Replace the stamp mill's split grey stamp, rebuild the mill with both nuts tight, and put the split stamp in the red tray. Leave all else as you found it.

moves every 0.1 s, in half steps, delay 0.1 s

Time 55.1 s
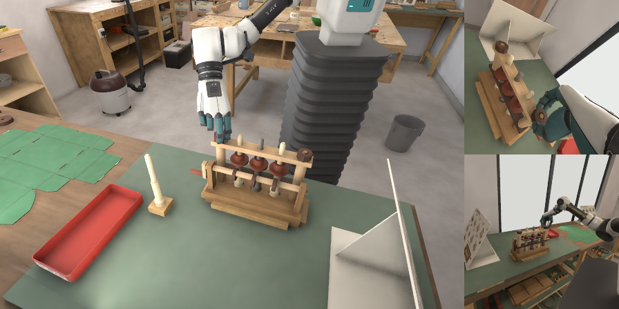C540 R494593384499600501536501407026t517527624i524567625m506569625r490543556l478542551e503564481

R498496499500400500500
R498496499500402500500
R499496497499408497500
R501496498501422498500t498513497i499494499m500493498
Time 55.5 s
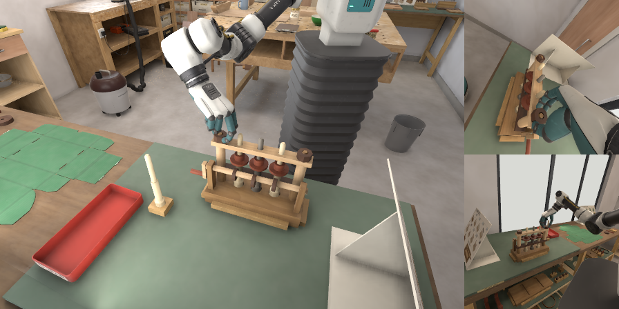C540 R493593384499600500586500448026t517528624i524568625m506569625r490543556l478542551e509557462

R503496499500452500500t499504499i500498499m500498499
R504496500500480500500t500498500i500501500m500501500
R504496502500498500500t499497500i500503500m500503500
R504496502500512500500t499494500i500505500m500505500
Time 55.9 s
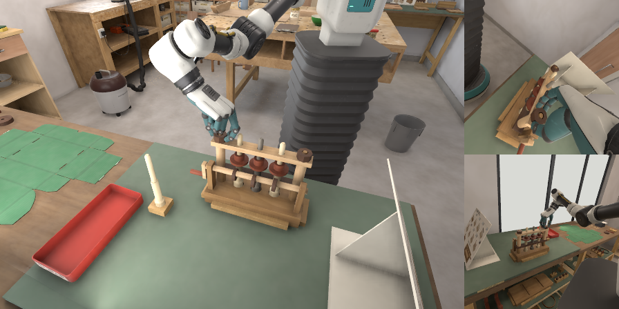C540 R493593384500600500594500467030t518525624i525569625m506571625r490543556l478542551e513552454

R503496503500540500500t498492500i499507500m500506500r500499502l500499501
R503496503500566500500t498493500i499505500m500503500r500498506l501498505
R504496506500584500500t498497500i499502500r500498504l500498504
R507496505500594500500r500498507l501499506
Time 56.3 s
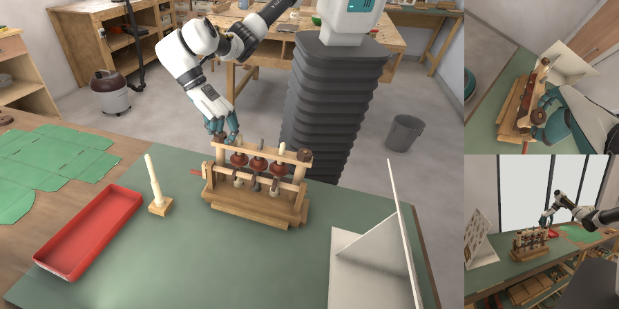C540 R493593384499600500575501434043t516518624i524575625m506576625r490541560l478540554e506560468

R507496503498598499500
R506496501498598499500r500500505l501499504
R506496501498598499500r500500502l500500502
R506496501500602500500
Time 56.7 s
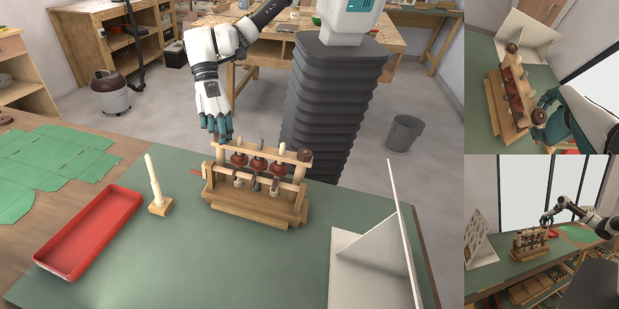C540 R493593384500600500518500402042t515518624i524575625m506575625r490540565l479539559e504566483

R504498500500608500500
R503498497500612500500
R503498497500616500500
R503498499500618500500
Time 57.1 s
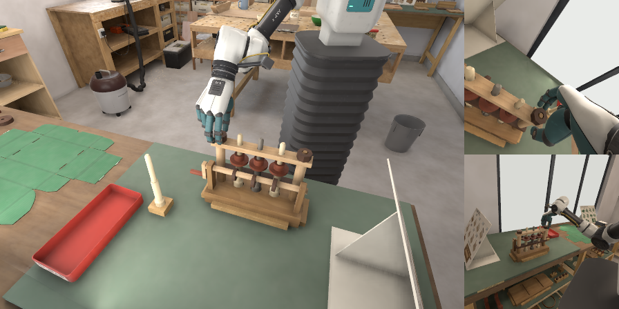C540 R494593384501600499445500416042t515518624i524575625m506575625r490540566l478539559e518578477

R503498499502624501500
R504498500504626502500
R504498500504624502500
R504498500504618502500t500505500i500496500m501496500
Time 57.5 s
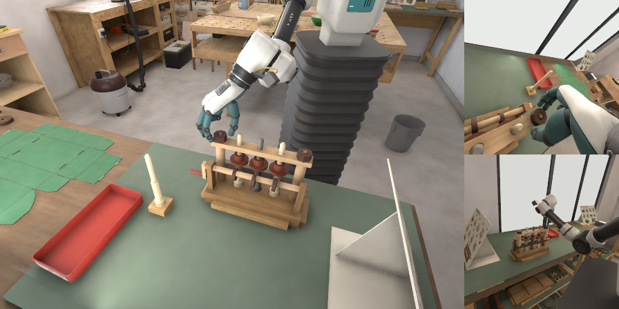C540 R493593384500600499401500486042t515518624i524575625m506575625r490540566l478539559e538577459

R504496502502604501500
R504496502503580499500m500495500
R503496503502542501500t500504500i500496500m500495500
R503496503502514501500m499500500
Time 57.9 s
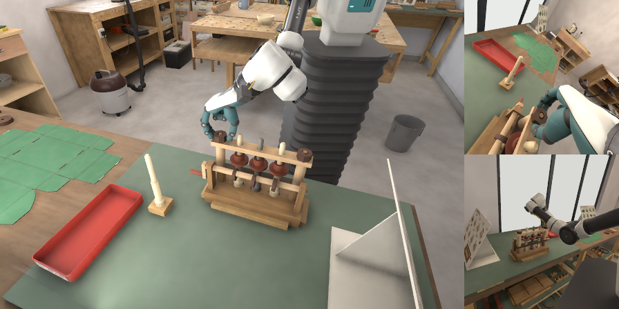C540 R493593383500600500408500540033t515523624i524571625m506571625r490540566l478539559e543568446

Rt500503500i500496500m500501500
R505494502501486498500t500503499i500499500m500497499
R505496502500454500500t501514496i499494498m500491497r500500498l501500498
R503496503500420500500t501520494i499490497m500488496r500500497
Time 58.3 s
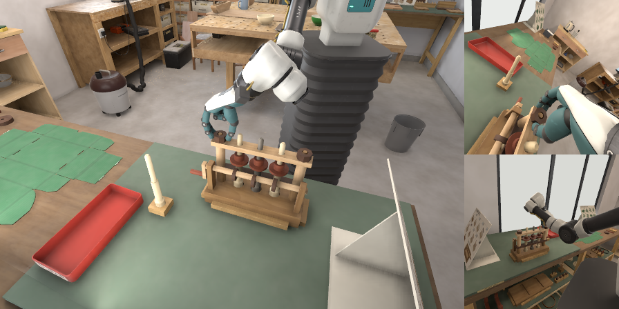C540 R494593383500600500404500529028t516527624i524570625m506570625r490540565l478539559e543570449

R503496503500394500500t501521493i499489497m500488496l501501497
R503494503500382500500r500500497
R503494503500376500500r500500497l501500498
R503494503500374500500t501524492i498488497m499487495l500500498
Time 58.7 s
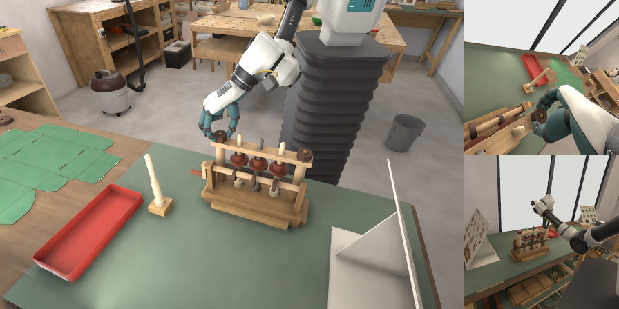C540 R494593384500600501411500454026t516528623i524568625m506569625r490540562l479540556e533580466

R501494503498378499500t502527490i498487496m499485494r500500497l500500498
R503494503498380499500t502530488i498485496m499484494l500500498
R503494503498384499500t502529489i498486496r500501497l500501498
R501494503499388497500t501528490m500485495l500501498
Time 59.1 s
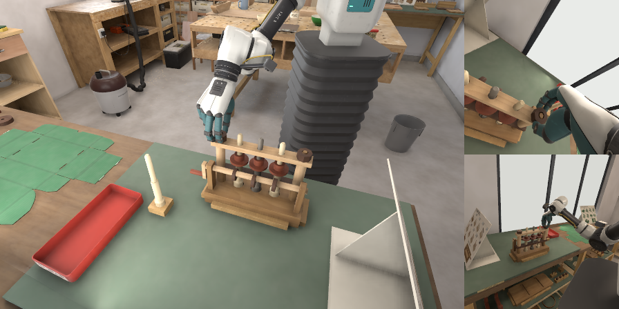C540 R494593384499600501474500403025t516528623i524568625m505569625r490540559l478540553e511573482

R502494501501394498500t501526490i498487496r500501498l500501498
R502494501501400498500t501524491i498488497m501486495r500501499
R500496500499400497500t501521493i499490498m501488496r500501499l500501499
R500496500499400497500t501520494i499491498m500489496r500501499
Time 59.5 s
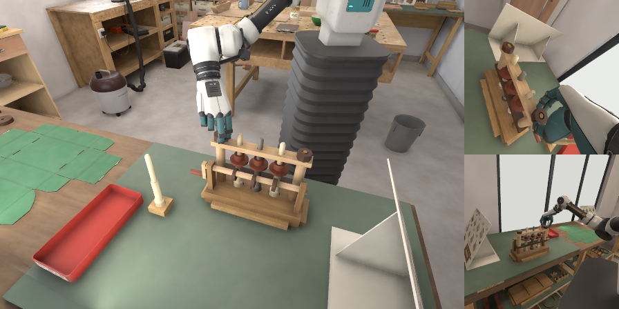C540 R493593384499600501544501410026t516528624i524568625m506569625r490541557l478542551e503563479

R500496500500402500500t500519494i499492498r500501499
R500496500500406500500t500518495m500490497r500502499
R502496501500414500500t499516495i499493498m500491497
R504496500500436500500t499508498i499497499m500496499r499500500
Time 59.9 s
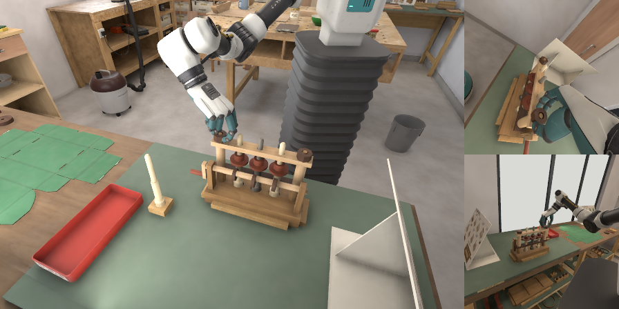C540 R493593384500600500589500454026t516527624i524568625m506569625r490543556l478542551e510556460

R504496500500466500500t499500500i500501500m499500500r500499500
R504496502502492501500t500498500i500503500m500503500
R503496503502504501500t499497500i500504500m500505500
R503496503501526503500t499493500i500507500m501507500r500498502l500499502
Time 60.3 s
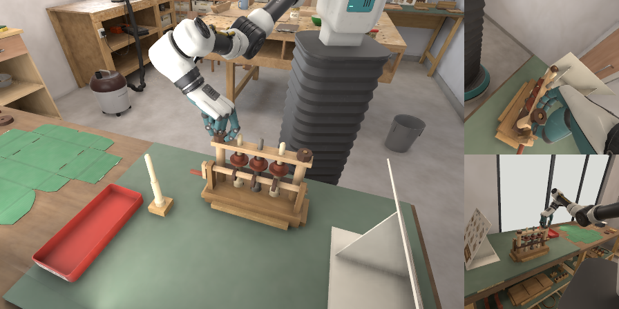C540 R493593384500600500594500467032t517524624i524570625m506571625r490542556l478542551e513552454

R501496503499554502500t498493500i500504500m500504500r500499504
R502498505500578500500r500499507l501498505
R504496506500590500500t499498500r500499506l501497504
R507496505498596499500m501500500l501498505
